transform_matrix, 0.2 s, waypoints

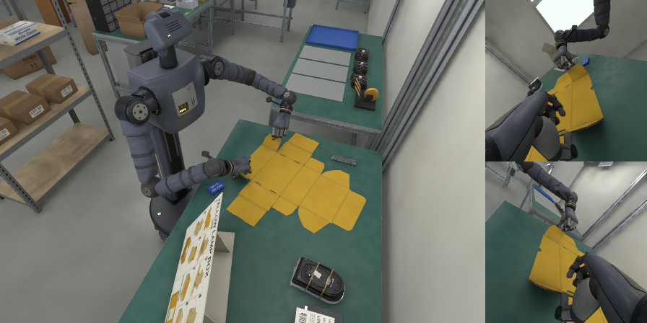R 435 -6 858, 8 30 -95, 23 92 31, 19, tips 16 22 105, 17 67 107, 6 43 73, -10 40 65, -22 39 59. L 431 278 859, 9 -29 -95, -25 92 -30, 19, tips 16 -21 105, 18 -68 107, 6 -44 73, -10 -40 65, -21 -39 59. Base. Camera 911 -683 1797, -40 56 -72, 80 60 2
right matrix: -0.970 0.231 0.079 0.435 0.244 0.923 0.299 -0.006 -0.004 0.309 -0.951 0.858; gripper: 0.019; thumb: 0.016 0.022 0.105; index: 0.017 0.067 0.107; middle: 0.006 0.043 0.073; ring: -0.010 0.040 0.065; little: -0.022 0.039 0.059
left matrix: -0.963 -0.253 0.088 0.431 -0.268 0.920 -0.286 0.278 -0.009 -0.299 -0.954 0.859; gripper: 0.019; thumb: 0.016 -0.021 0.105; index: 0.018 -0.068 0.107; middle: 0.006 -0.044 0.073; ring: -0.010 -0.040 0.065; little: -0.021 -0.039 0.059
base: 0.000 0.000 0.000

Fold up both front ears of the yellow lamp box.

right matrix: -0.970 0.229 0.083 0.435 0.244 0.911 0.331 0.032 0.000 0.341 -0.940 0.863; gripper: 0.013; thumb: 0.017 0.026 0.105; index: 0.018 0.065 0.106; middle: 0.006 0.043 0.070; ring: -0.010 0.040 0.063; little: -0.020 0.039 0.057
left matrix: -0.963 -0.253 0.090 0.431 -0.268 0.903 -0.336 0.241 0.004 -0.348 -0.938 0.863; gripper: 0.014; thumb: 0.017 -0.026 0.105; index: 0.018 -0.067 0.107; middle: 0.006 -0.044 0.070; ring: -0.010 -0.041 0.063; little: -0.021 -0.040 0.057
